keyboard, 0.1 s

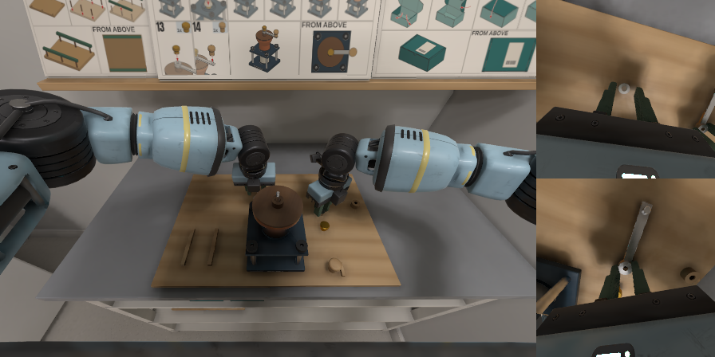R 159 471 331, 0 100 0, 84 0 54, 22. L -37 453 388, 0 97 22, 100 0 1, 32. Base. Head 0 46. Camera 1351, 0 72 70, 100 0 0

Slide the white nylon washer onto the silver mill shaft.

R> x22 L> f5
